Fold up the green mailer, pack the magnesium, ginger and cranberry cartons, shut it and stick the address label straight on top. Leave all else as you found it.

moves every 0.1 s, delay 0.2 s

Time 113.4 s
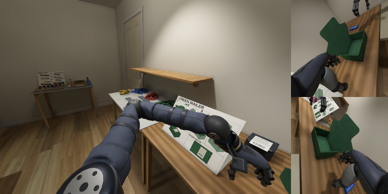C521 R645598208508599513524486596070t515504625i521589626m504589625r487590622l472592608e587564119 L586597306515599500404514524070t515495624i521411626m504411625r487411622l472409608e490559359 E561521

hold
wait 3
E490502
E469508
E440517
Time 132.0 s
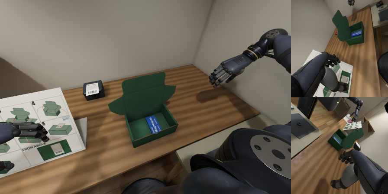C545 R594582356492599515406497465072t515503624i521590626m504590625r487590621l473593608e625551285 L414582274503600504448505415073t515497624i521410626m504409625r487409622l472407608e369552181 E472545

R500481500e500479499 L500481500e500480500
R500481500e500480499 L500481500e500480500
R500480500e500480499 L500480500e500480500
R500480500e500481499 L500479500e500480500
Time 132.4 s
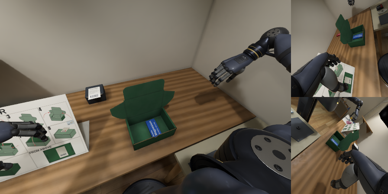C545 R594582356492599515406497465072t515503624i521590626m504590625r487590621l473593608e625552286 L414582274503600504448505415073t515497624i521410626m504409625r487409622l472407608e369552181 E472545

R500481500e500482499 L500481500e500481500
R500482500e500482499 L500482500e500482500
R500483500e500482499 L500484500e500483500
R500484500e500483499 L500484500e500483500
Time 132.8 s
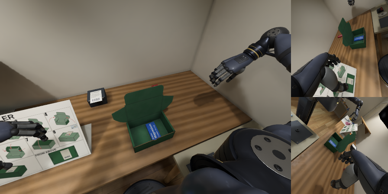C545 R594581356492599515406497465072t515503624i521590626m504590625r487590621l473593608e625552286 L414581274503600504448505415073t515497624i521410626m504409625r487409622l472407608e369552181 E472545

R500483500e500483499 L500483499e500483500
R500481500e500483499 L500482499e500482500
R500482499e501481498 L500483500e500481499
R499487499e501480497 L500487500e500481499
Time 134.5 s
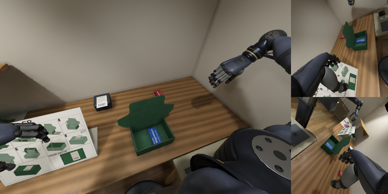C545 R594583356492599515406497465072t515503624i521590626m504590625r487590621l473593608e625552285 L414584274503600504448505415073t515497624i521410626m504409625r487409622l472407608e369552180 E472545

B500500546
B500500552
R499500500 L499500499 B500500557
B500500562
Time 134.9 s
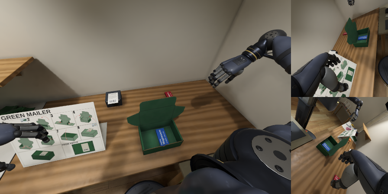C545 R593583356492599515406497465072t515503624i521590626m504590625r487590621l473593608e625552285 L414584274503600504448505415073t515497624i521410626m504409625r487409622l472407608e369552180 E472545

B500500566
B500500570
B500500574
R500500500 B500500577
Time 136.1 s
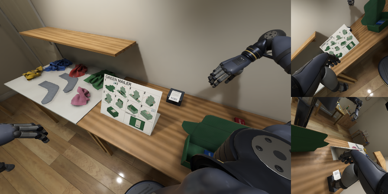C545 R593583356492599515406497465072t515503624i521590626m504590625r487590621l473593608e625552286 L413584274503600504448505415073t515497624i521410626m504409625r487409622l472407608e369552180 E472545

B500500579
B500500577
B500500574
B500500570
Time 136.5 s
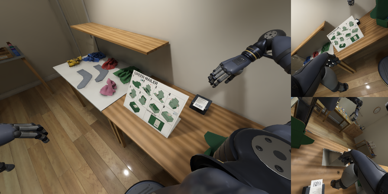C545 R593583356492599515406497465072t515503624i521590626m504590625r487590621l473593608e625552285 L413584274503600504448505415073t515497624i521410626m504409625r487409622l472407608e369552180 E472545

B500500566
B500500562
B500500557
B500500552
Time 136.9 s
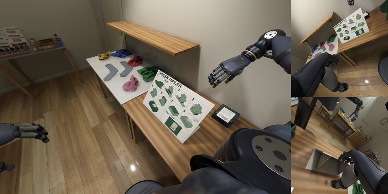C545 R593583356492599515406497465072t515503624i521590626m504590625r487590621l473593608e625552286 L413584274503600504448505415073t515497624i521410626m504409625r487409622l472407608e369552180 E472545

R501500499 B500500546
B500500540
B500500534
B500500528
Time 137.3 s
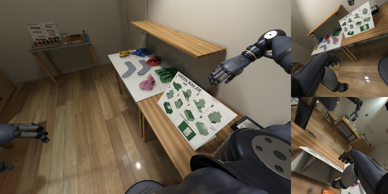C545 R593583356492599515406497465072t515503624i521590626m504590625r487590621l473593608e625552286 L413584274503600504448505415073t515497624i521410626m504409625r487409622l472407608e369552180 E472545

L501500501 B500500521
R501500499 B500500514
B500500507
B503500499
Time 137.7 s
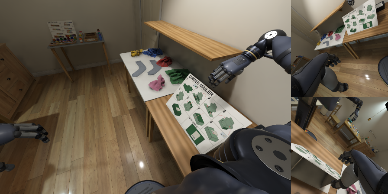C545 R593583356492599515406497465072t515503624i521590626m504590625r487590621l473593608e625552286 L414584274503600504448505415073t515497624i521410626m504409625r487409622l472407608e369552180 E472545

B510500487
L500500501 B520499472
R500501503 B531499457
R501502503500501500500 L499501505 B540498447
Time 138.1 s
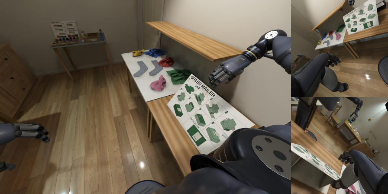C545 R594583356492599515406497465072t515503624i521590626m504590625r487590621l473593608e624552286 L413583274503600505448505415073t515497624i521410626m504409625r487409622l472407608e368552181 E472545

L500501505 B547497439
B552497432
B554497430
B554496429
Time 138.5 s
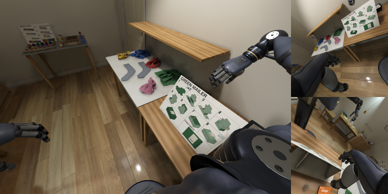C545 R594583355492598515406498466072t515503624i521590626m504590625r487590621l473593608e625552285 L414584274503600504448505415073t515497624i521410626m504409625r487409622l472407608e369552181 E472545

R501500500 B552496430
B548497438
B542498448
R500499499 B534498457
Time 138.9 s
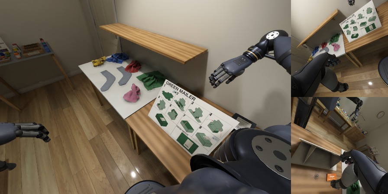C545 R594583355492599515406498466072t515503624i521590626m504590625r487590621l473593608e625552284 L414584274503600504448505415073t515497624i521410626m504409625r487409622l472407608e369552181 E472545

L500499497 B524499468
B513499483
R500499498
hold
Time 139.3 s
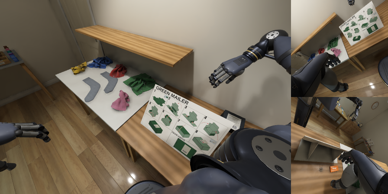C546 R594583355492599515406497466072t515503624i521590626m504590625r487590621l473593608e625552284 L414584274503600504448505415073t515497624i521410626m504409625r487409622l472407608e369552180 E472545

L500499497
hold
hold
hold
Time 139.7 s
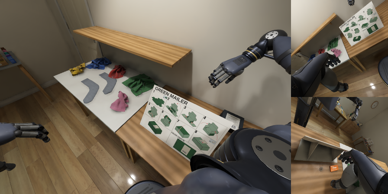C545 R594583356492598515406498466072t515503624i521590626m504590625r487590621l473593608e625552286 L414583274503600504448505415073t515497624i521410626m504409625r487409622l472407608e369552181 E472545

hold
hold
hold
hold
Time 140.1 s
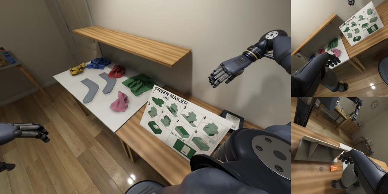C545 R594583356492599515406498466072t515503624i521590626m504590625r487590621l473593608e625552285 L414584274503600504448505415073t515497624i521410626m504409625r487409622l472407608e369552180 E472545

R496524503501494500500 B500500500
R492548506502488501500
R489557509503485502500
R487556511503485502500
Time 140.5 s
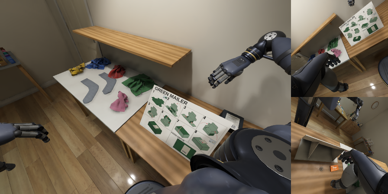C545 R593587356491598516407498462072t515503624i521590626m504590625r487590621l473593608e625552286 L414584274503600504448505415073t515497624i521410626m504409625r487409622l472407608e369552181 E472545

R484553513503486502500
R481551515503487502500
R478550517503487502500
R476548518503487502500
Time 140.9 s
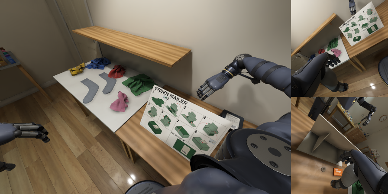C545 R587612361485597517418497443072t515503624i521590626m504590625r487590621l473593608e621554294 L414583274503600504448505415073t515497624i521410626m504409625r487409622l472407608e369552180 E472545

R472545520503487502500
R468542520503487503500
R463538520503489503500
R458533519503490503500e466517530
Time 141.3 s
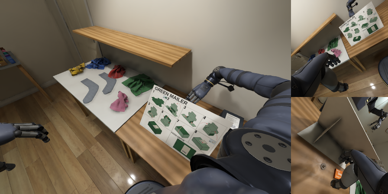C545 R578631367479596517429497429072t515503624i521590626m504590625r487590621l473593608e612560310 L414583274503600504448505415073t515497624i521410626m504409625r487409622l472407608e369552180 E472545

R455528519503491503500
R456523519503493503500
R473514511502496502500
R491504503
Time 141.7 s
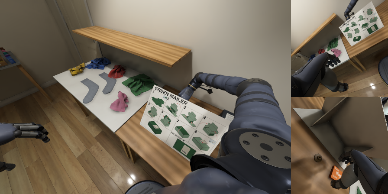C545 R560647376471594516443497418072t515503624i521590626m504590625r487590621l473593608e596568324 L414583274503600504448505415073t515497624i521410626m504409625r487409622l472407608e369552180 E472545

hold
R502499499
hold
R497502501
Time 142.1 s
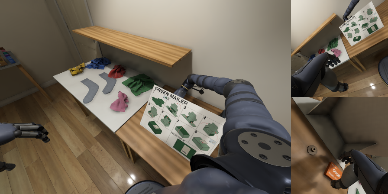C545 R551652380468593517447497415072t515503624i521590626m504590625r487590621l473593608e590572327 L414584274503600504448505415073t515497624i521410626m504409625r487409622l472407608e369552180 E472545

R485513507500499500500
R474524511
R477527509
R488523505e478521504
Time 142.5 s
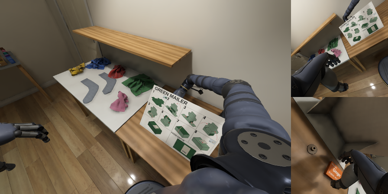C545 R550653381468593517447497415072t515503624i521590626m504590625r487590621l473593608e587574329 L414584274503600504448505415073t515497624i521410626m504409625r487409622l472407608e369552180 E472545

R497513502
hold
hold
hold
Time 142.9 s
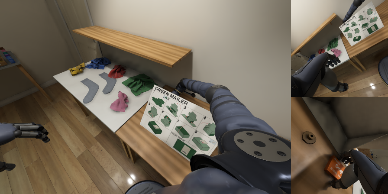C545 R542663384468593516448497415072t515503624i521590626m504590625r487590621l473593608e577582331 L414584274503600504448505415073t515497624i521410626m504409625r487409622l472407608e369552180 E472545

hold
R500500500
Rt500506500i500496500m500495500r500495500l500495501
hold
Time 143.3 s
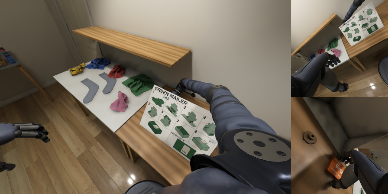C545 R542664384468593517448497415072t515503624i521590626m504590625r487590621l473593608e577582331 L414584274503600504448505415073t515497624i521410626m504409625r487409622l472407608e369552180 E472545

Rt500506500i500496500m500495500r500495500l500494501
Rt500505500i500496500m500495500r500495500l500494500
Rt500505500i500496500m500495500r500495500
Rt500504500i500495500m500495500r500495500l500496500
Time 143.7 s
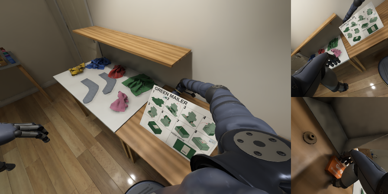C545 R542664384468593517448497415062t515509624i521586626m504585625r487585621l473587609e577582331 L414584274503600504448505415073t515497624i521410626m504409625r487409622l472407608e369552180 E472545

Rt500504500i500495500m500495500r500495500l500495500
Rt500499500i500495500m500501500r500495500l500495500
Rt500501500i500499500m501500500l500497500
Rt500506500i500499500m500499500
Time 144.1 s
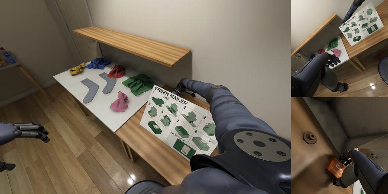C545 R542664384468593517448497415054t515512624i521581626m504581625r487579622l473580609e577582331 L414584274503600504448505415073t515497624i521410626m504409625r487409622l472407608e369552180 E472545

Rt500512499i500497499m500497499
Rt501513499i500495499m500496499
R500499500t501511499
R500497500t501511499i500492500m500494500r500498500l500499500
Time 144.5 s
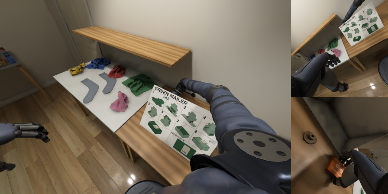C545 R542664384468593517448497415052t515514624i521581625m504581625r487576622l473577609e577582331 L414584274503600504448505415073t515497624i521410626m504409625r487409622l472407608e369552180 E472545

R500494500
R500490500t500511499
R500486500
R500482500
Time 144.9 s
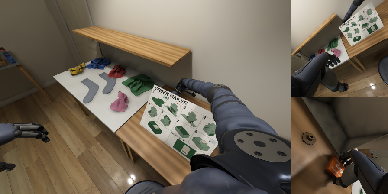C545 R542662384468593517448497415051t516514624i521580626m504580626r487574622l473576609e578581331 L414584274503600504448505415073t515497624i521410626m504409625r487409622l472407608e369552180 E472545

R500484500
hold
hold
hold
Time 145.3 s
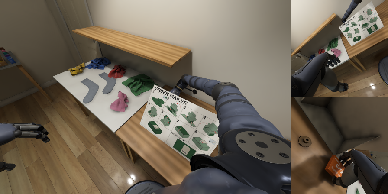C545 R542655384468593517448497415051t515514624i521580626m504580626r487574622l473576609e582577331 L414584274503600504448505415073t515497624i521410626m504409625r487409622l472407608e369552181 E472545

hold
hold
R500499499
hold
hold
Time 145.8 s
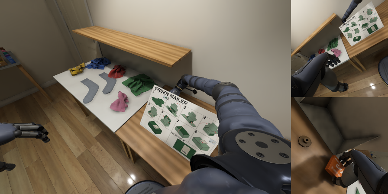C545 R542656384468593517448497415051t515514624i521580626m504580626r487574622l473576609e582577330 L414584274503600504448505415073t515497624i521410626m504409625r487409622l472407608e369552180 E472545

hold
R521493490500501499500
R542485480499503498500
R551477477499505498500
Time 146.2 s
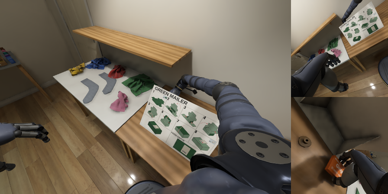C545 R543655383468593516448497415051t515514624i521580626m504580626r487574622l473576609e582577330 L414584274503600504448505415073t515497624i521410626m504409625r487409622l472407608e369552180 E472545

R547472478498505498500
R543467481498506498500
R538463484497506497500
R535459485497507497500
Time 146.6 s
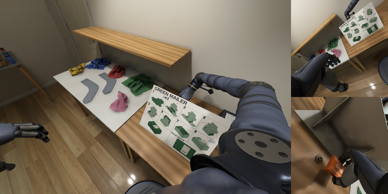C545 R563645374473595517442498419051t515514624i521580626m504580626r487574622l473576609e600569320 L413583274503600504448505415073t515497624i521410626m504409625r487409622l472407608e368552181 E472545

R531455487497508497500
R524450489497510497500
R515447490496513497500
R505446488496517497500
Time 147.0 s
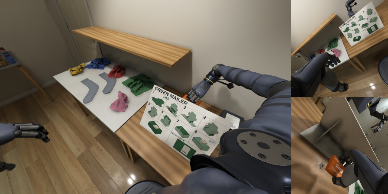C545 R579626368479596516432498426051t515514624i521580626m504580626r487574622l473576609e612560309 L414584274503600504448505415073t515497624i521410626m504409625r487409622l472407608e369552180 E472545

R498445485497520498500
R493446481498523499500e517492466
R489448478497525499500e515496465
R485449477497526500500
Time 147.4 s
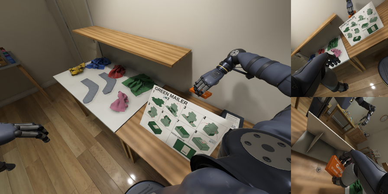C545 R581602362487598516415498447051t515514624i521580626m504580626r487574622l473576609e620553296 L414584274503600504448505415073t515497624i521410626m504409625r487409622l472407608e369552180 E472545

R484454478498524500500
R490473486498515500500
R496491495
hold
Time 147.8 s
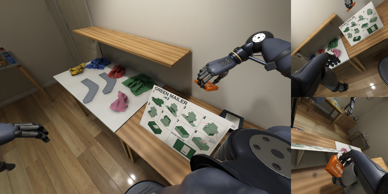C545 R575581353495598517402498481051t515514624i521580626m504580626r487574622l473576609e626551282 L414584274503600504448505415073t515497624i521410626m504409625r487409622l472407608e369552181 E472545

R501501502
B499500501
B495500507
B486500520
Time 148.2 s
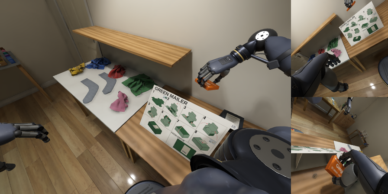C545 R575581352494599516402497483051t515514624i521580626m504580626r487574622l473576609e626550280 L414584274503600504448505415073t515497624i521410626m504409625r487409622l472407608e369552180 E472545

R499499498 B475499535
B465499548
R500498496501500500500 L501498494 B457498557
B452497565
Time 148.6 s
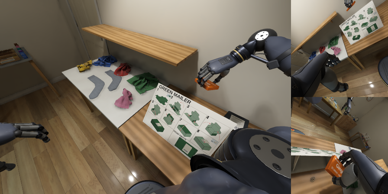C546 R575581352494599516402497482051t515514624i521580626m504580626r487574622l473576609e627550279 L414584274503600504448505415073t515497624i521410626m504409625r487409622l472407608e368552184 E472545

B448497571
L500500500 B447497571
B447497571
B450497569
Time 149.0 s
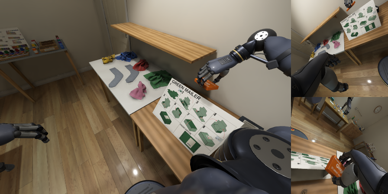C545 R574581352494598517402497482051t515514624i521580626m504580626r487574622l473576609e626550281 L414584274503600504448505415073t515497624i521410626m504409625r487409622l472407608e369552180 E472545

B455497562
B462498552
L500501503 B470498539
L501501504 B480499526
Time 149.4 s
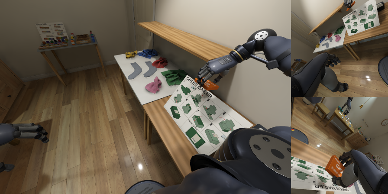C545 R574581353494598517402497482051t515514624i521580626m504580626r487574622l473576609e626551281 L413583274503600505448505415073t515497624i521410626m504409625r487409622l472407608e367552185 E472545

R501501502 B491499512
R501501502 B498499500
L499501504 B501499493
B501499486
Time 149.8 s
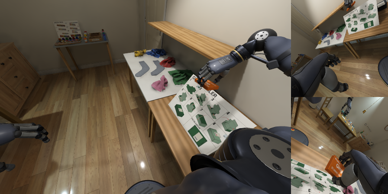C545 R574581353494598517402497482051t515514624i521580626m504580626r487574622l473576609e626551282 L413583274503600505448505415073t515497624i521410626m504409625r487409622l472407608e368552181 E472545

B500499479
R502499498500501500500 B499499472
L501499499 B500499466
B500499459
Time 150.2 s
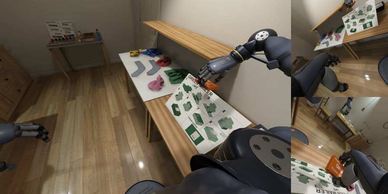C545 R575581352494598516402497483051t515514624i521580626m504580626r487574622l473576609e626550282 L414584274503600504448505415073t515497624i521410626m504409625r487409622l472407608e369552179 E472545

B500499453
L500500501 B500499448
R501500499 B500499443
B500499438
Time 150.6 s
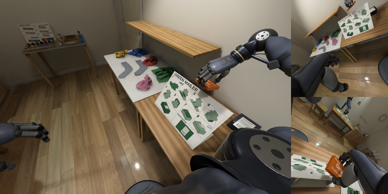C545 R575581352495599516401498483051t515514624i521580626m504580626r487574622l473576609e626550280 L414584274503600504448505415073t515497624i521410626m504409625r487409622l472407608e369552180 E472545

B500499433
Ri499494499m501495498 B499499429
B499499426
R501499499 L501500500 B499499423
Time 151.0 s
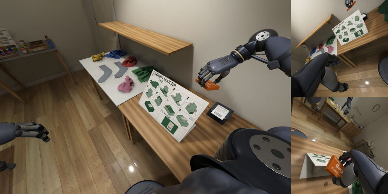C545 R575581352495599516401497483051t515514624i521580626m504580626r487574622l473576609e624550283 L414584274503600504448505415073t515497624i521410626m504409625r487409622l472407608e370552177 E472545

B500499421
B500499418
B499499417
B499499417
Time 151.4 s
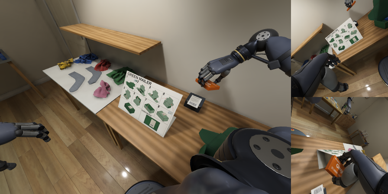C545 R575581352495598516401497483051t515514624i521580625m505580625r487574622l473576609e624550284 L414584274503600504448505415073t515497624i521410626m504409625r487409622l472407608e370552177 E472545

B499499416
B499499416
B499499418
B499499419
